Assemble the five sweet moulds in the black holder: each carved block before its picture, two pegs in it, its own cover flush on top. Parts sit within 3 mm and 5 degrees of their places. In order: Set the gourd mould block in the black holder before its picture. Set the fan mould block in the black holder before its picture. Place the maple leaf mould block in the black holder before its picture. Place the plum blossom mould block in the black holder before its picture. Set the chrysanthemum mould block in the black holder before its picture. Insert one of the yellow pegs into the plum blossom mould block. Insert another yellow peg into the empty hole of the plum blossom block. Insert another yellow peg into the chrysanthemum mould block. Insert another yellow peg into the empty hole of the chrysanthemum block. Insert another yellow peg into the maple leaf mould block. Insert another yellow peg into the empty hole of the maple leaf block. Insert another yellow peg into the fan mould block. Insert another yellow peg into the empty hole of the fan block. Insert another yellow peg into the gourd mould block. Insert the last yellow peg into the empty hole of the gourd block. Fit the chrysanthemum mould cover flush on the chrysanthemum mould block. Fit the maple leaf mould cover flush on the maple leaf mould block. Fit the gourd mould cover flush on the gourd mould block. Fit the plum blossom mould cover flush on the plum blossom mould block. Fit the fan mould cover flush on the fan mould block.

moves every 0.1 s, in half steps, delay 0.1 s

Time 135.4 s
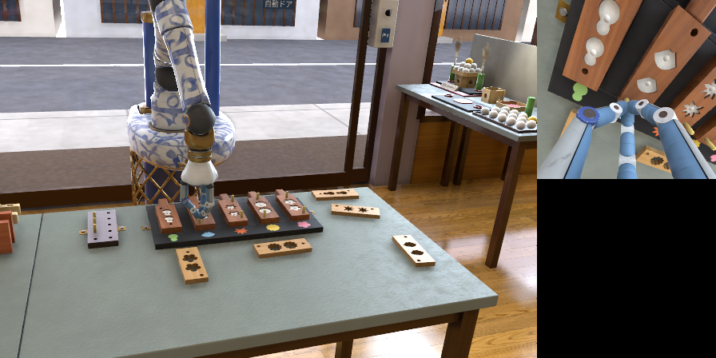C522 R463652559501600499595500532000t500494646i506504647m496504646e435524601

R488482502t500499500i501501500m499501500
R459478503t500496500i504502500m496502500
R430480505t500493500i506502499m493503499
R407486508
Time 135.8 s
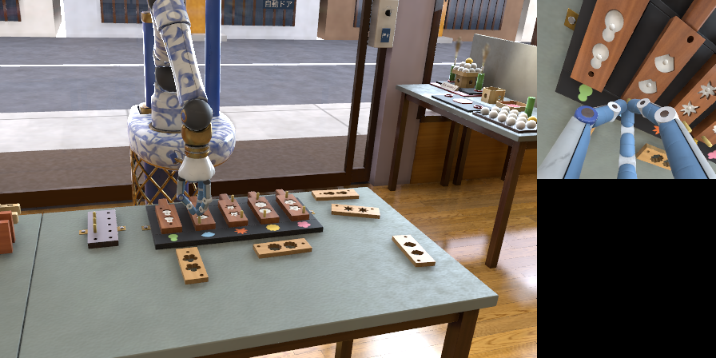C522 R459649559500600500595500532002t500492647i508506647m494505647e432522603

R398494508m495502500
R393498506
R393500506
R394500508
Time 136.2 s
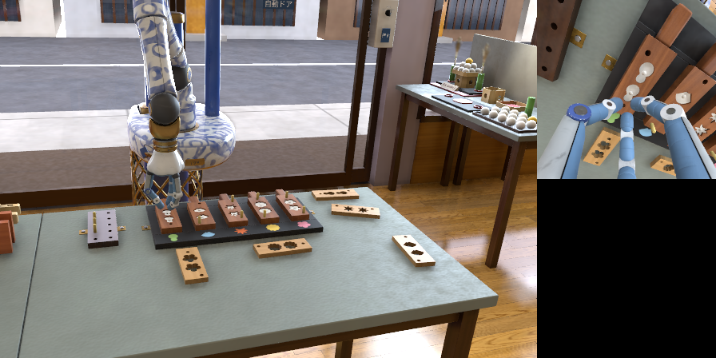C522 R438647560501600500595500532013t500486647i513507646m488508646e421519607

R394500508
R394500508
R394502508
R394506508
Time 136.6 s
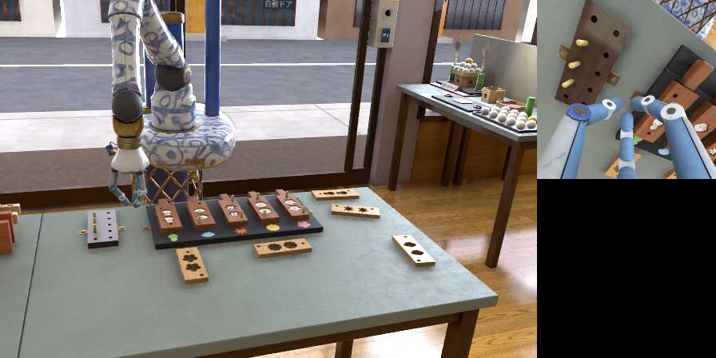C522 R416647562501600500595500532014t500485647i513507646m487508646e408518610

R399514505
R421532505
R450546503
R476544501
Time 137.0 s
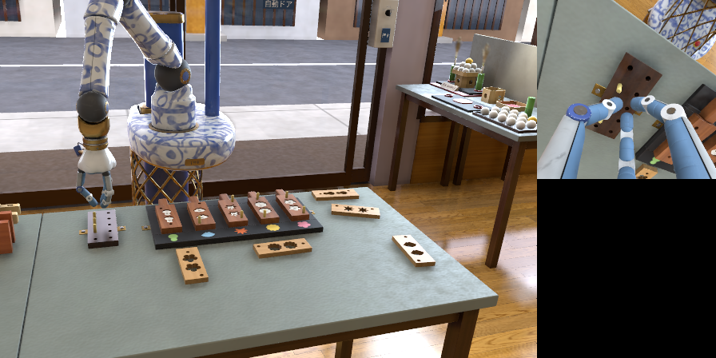C522 R395650563500600500595500532014t500485647i513507646m487508646e397521611

R493530499
R500516500
R502508499
hold
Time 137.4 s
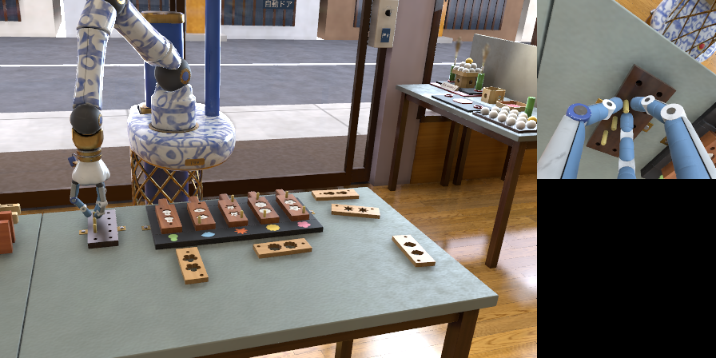C522 R392657563500600500595500532014t500485647i513507646m487508646e395526608

hold
hold
R499498503t500505500i496498500m504497500
hold
Rt500505500i496498500
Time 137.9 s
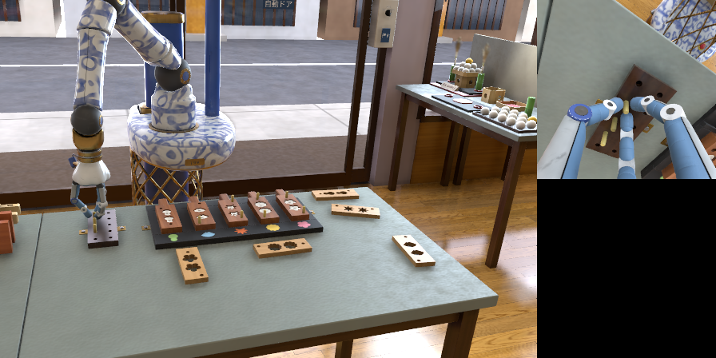C522 R392658563500600500595500532010t500488647i512507647m488507647e395526607

Rt500505500i496498500m504497500
Rt500501499i499499499m501499499
R500498500t500506496i492495495m508495495
R500488500t500511493i485491490m515491490
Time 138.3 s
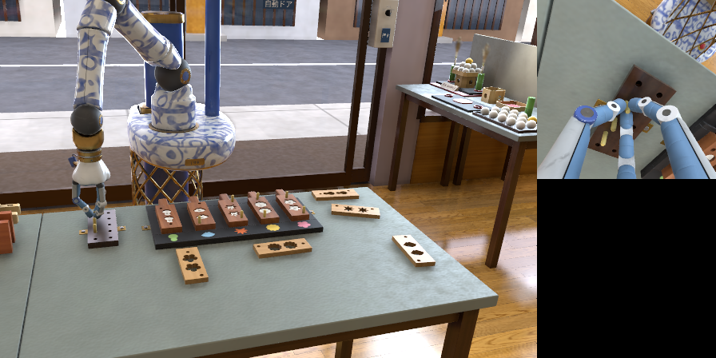C522 R392657563500600500595500532005t500490647i510506647m490505647e395526608

R503472501t500515491i482490487m519490487
R512450505t500514492i482490488
R526436511t500513493m518491488
R556444521i483491489
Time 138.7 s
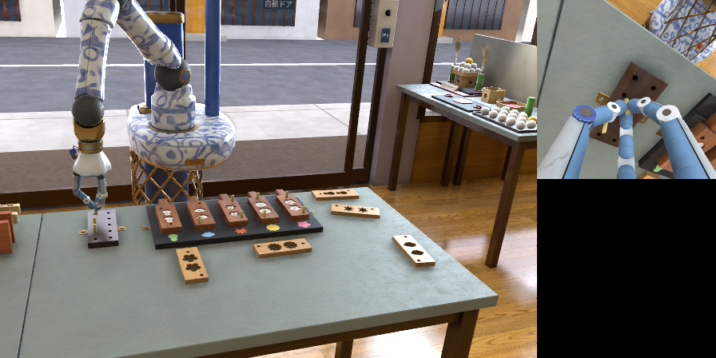C522 R394650564500600499595500532002t500492645i509504645m492504646e396522611

R584460531
R598480537
R602492540
R602500540
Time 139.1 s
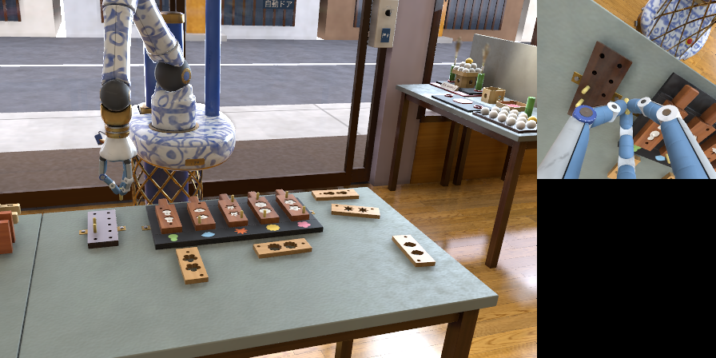C522 R409643570500600499595501532002t500492645i509505646m492504646e406513617

R604500540
R602500540
R602500540
R603502539
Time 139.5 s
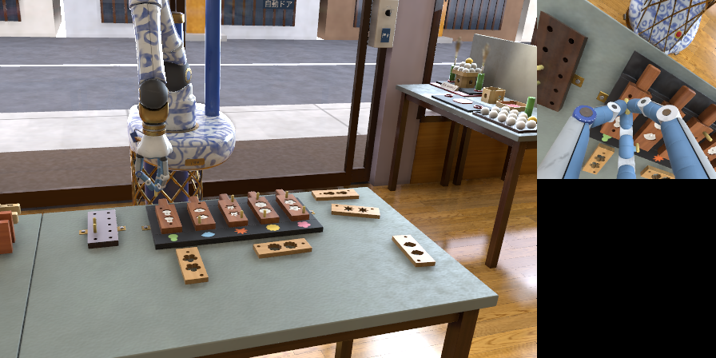C522 R433643579500600499595501532002t500492645i509505646m492504646e418510619

R601504538
R593510535
R582518532
R553524520500500500500
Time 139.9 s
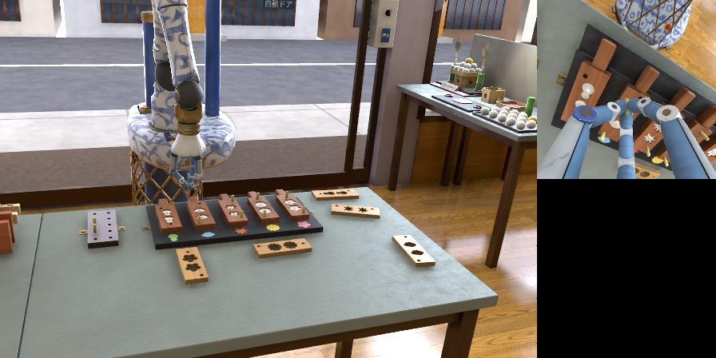C522 R453644587500600500595500532002t500492645i509505646m492504646e430509620

R524524508
R505514502
R500508500
hold
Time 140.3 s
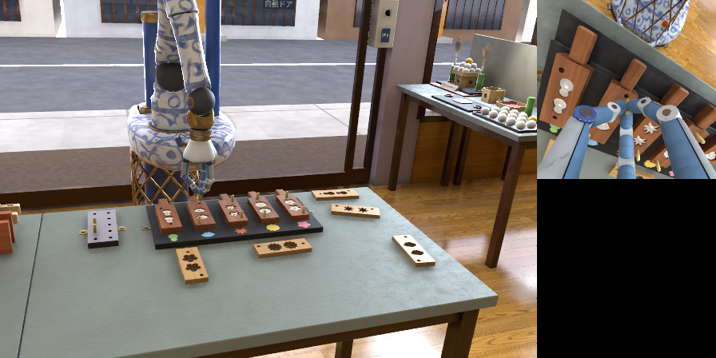C522 R459648589500600500595500532002t500492645i509505646m492504646e436512617

hold
hold
R497506499504500495500
R496512497508500494500
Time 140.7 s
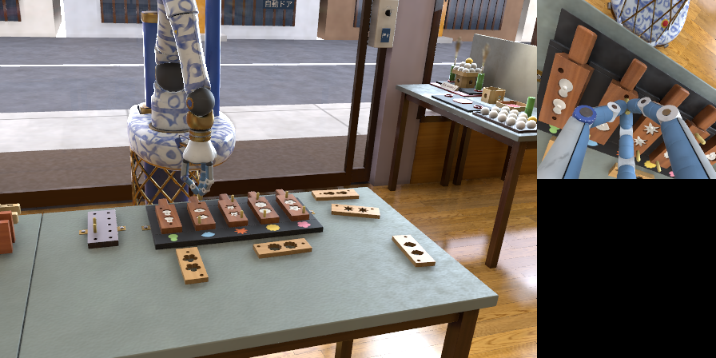C522 R459649589500600500595500532002t500492645i509505646m492504646e436512616

R498512496506500495500
R500508500i482492489
R501506502
R498508501
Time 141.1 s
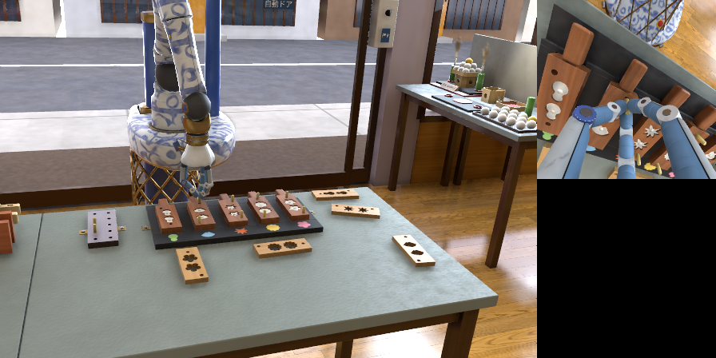C522 R458651589503600503595496532002t500492645i508505646m492504646e433514612

R499510498
R500510500
hold
hold
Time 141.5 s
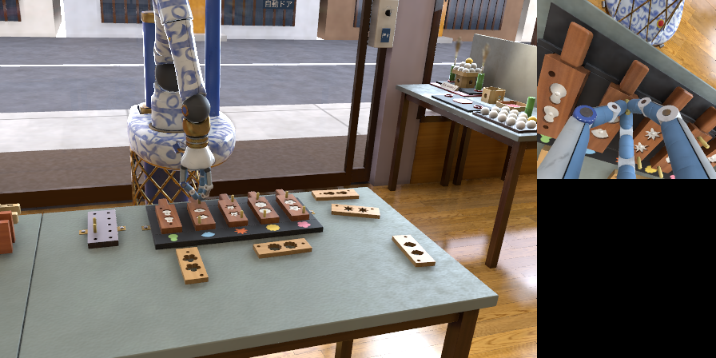C522 R458652589503600503595496532002t500492645i508505646m492504646e434515611

R500504500t500512493m519492488
hold
Rt500509495i486493491m514494491
R500502500t500503499i495498498m505497498
Rt500499500i501500500m499500500
R500500500t500498500i501500500m499500500
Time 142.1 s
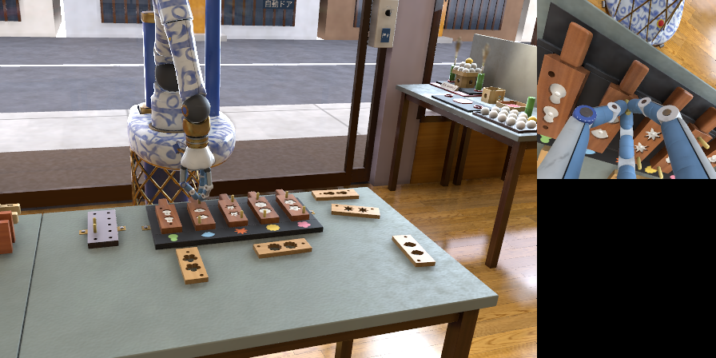C522 R458652589503600503595496532003t500492646i509505646m491505646e434515611

Rt500498500i501501500m499501500
Rt500498500i501501500m499501500
R500500500498500501500
R500492500496500505500
R501482502494500505500
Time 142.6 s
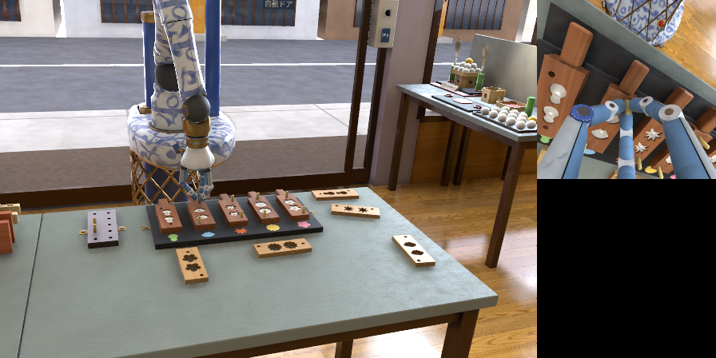C522 R458653589503600503595496532008t500489646i511506646m489506646e434515611

R502478504496500505500
R501480502t500499500
R500486500t500498500m499500500
R500494500t500497501i501500500m499501500
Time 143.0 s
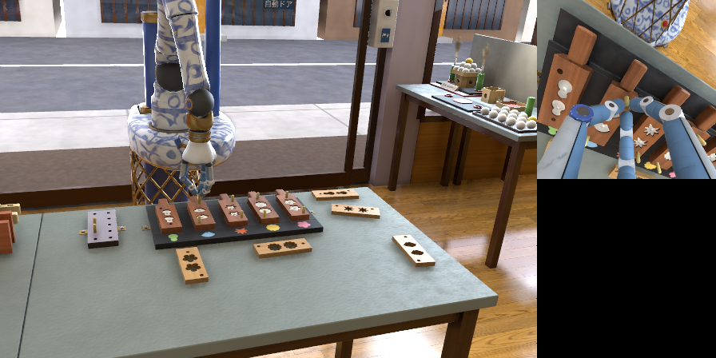C522 R458649589500600500595500532009t500489646i511507646m489506646e436512616

hold
hold
Rt500505500i496498500m504498500
R500498500t500505500
Rt500505500
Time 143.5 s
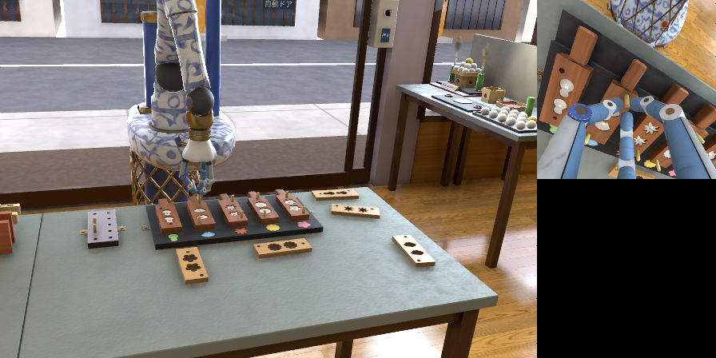C522 R458648589500600500595500532011t500487647i512506646m489507646e436512616

R500500500t500505500i496498500m504498500
R500502500t500505500i496498500m504498500
R500504500i496498500m504497500
R500510500t500503498i497498498m503498498
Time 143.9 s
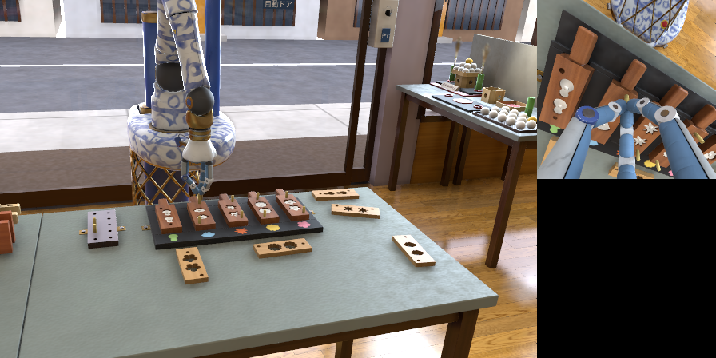C522 R458648589500600500595500532001t500493647i508505647m493505647e436512616

R500518500t500506497i494496496m506496496
R500522500t500507496i491495495m508495495
R500526500i492496496
R500528500
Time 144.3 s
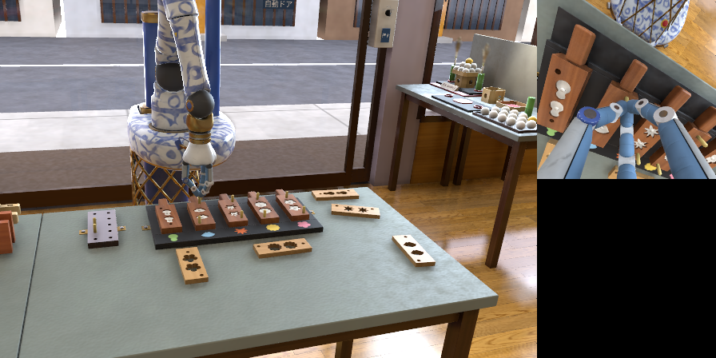C522 R459650589500600500595500532000t500495646i506504646m494504646e437513614

R500528500
R498528501500500500500
hold
hold
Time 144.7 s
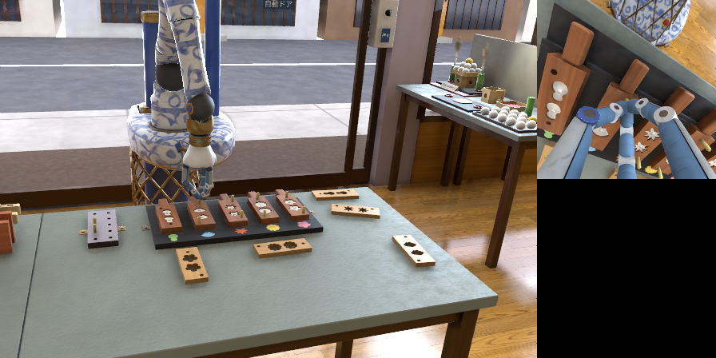C522 R459652589500600499595500533000t500495646i507504646m494504645e438514613

R500512500t500505499i494496498m506497498
R498500501t500502499i498499499m502499499
R496490497t500499500i501500500m499500500
R489482492t500498500i502501500m499500500
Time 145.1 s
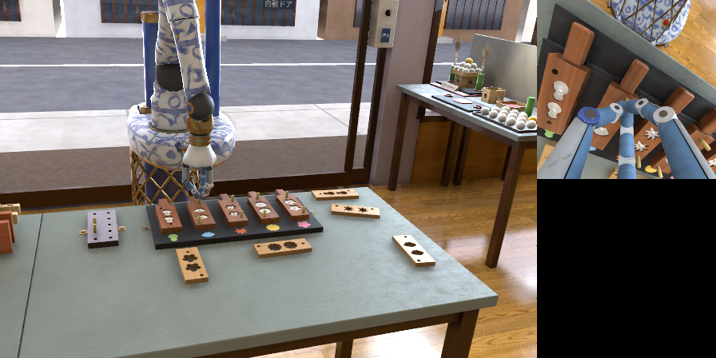C522 R459652589500600500595500533000t500495646i506504646m494504646e437514614

R465476475t500496500i503502500m497501500
R438480458t500493500i505503500m494503500
R420488445t500493500e449502493
R412494440i504502500
